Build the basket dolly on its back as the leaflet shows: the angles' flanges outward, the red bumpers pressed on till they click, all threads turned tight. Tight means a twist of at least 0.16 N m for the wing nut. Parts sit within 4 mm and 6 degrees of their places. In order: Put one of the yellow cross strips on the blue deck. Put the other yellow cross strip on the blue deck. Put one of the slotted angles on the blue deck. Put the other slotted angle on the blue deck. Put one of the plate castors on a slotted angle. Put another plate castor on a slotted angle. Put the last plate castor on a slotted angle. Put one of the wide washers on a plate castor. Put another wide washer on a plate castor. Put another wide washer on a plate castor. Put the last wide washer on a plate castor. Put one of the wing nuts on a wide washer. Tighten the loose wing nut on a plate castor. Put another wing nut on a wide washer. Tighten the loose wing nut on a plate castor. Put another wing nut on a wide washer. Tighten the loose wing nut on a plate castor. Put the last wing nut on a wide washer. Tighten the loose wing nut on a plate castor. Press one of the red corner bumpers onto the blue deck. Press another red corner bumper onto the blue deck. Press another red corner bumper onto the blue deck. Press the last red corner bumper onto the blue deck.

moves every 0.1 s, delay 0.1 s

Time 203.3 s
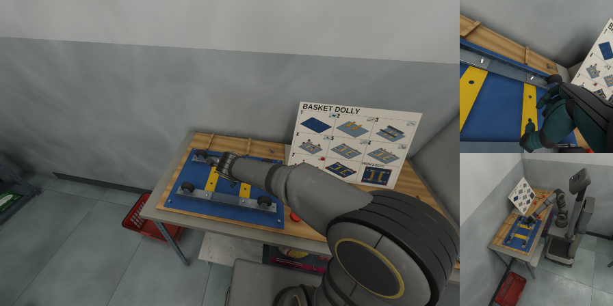C545 R510635345484599503568509572017t513518590i514559591m505537563e540550264 E511545

R574507503499512496500t500501500i500498499
R574506504499512496500t500506499i501493498m500500498
R574506504499512497500t500501500i500499500m500499500
R574506504498511497500i499502501m500500501
R574505505498511497500i499504501m500500501
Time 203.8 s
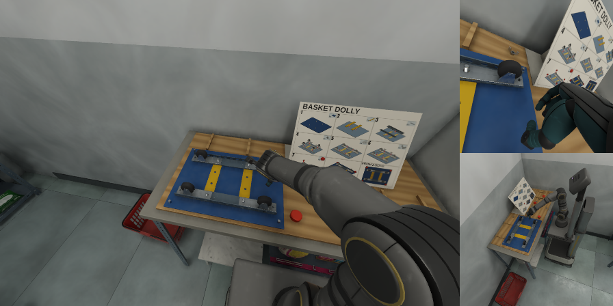C545 R543638346490599504582506558011t514522590i515555590m505537561e542550261 E511545

R574504505499511497500
R574503505499511496500i500501500
R574502505499511496500
R574502506498511497500
R573501506498512497500e526509519
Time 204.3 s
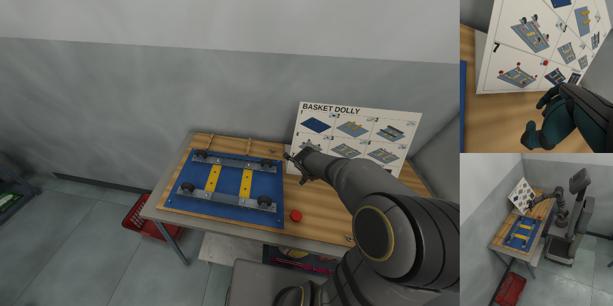C545 R576640348495600503590503543015t514520590i514559591m505537563e548551267 E511545

R566502506498512497500
R556504505499511497500
R537511504499508497500
R520516502499506498500
R507514501
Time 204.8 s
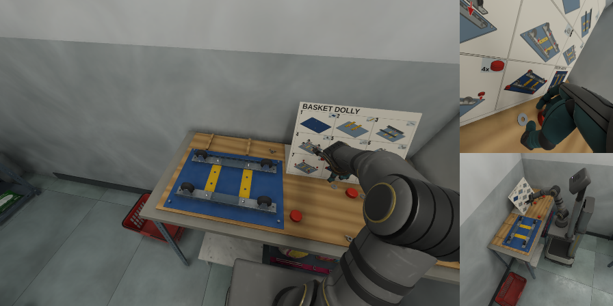C545 R604642351499600500596501527015t514520590i514559591m505537563e559556276 E511545

hold
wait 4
R500500500
hold
R499500500
hold
